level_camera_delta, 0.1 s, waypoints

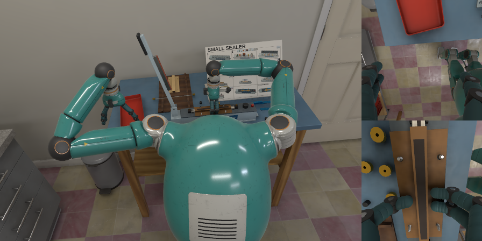R 104 764 935, -1 100 -1, 5 -1 -100, 25, tips 0 -22 129, 12 21 130, -12 21 130. L -311 652 766, 0 100 0, 100 0 -8, 126, tips 0 75 145, 12 -74 147, -12 -74 147. Base. Camera 826, -5 66 75, 100 8 0

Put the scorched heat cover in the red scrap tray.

R500501500500500500494t500505500i500496500m500496500 L500500500 B500500500
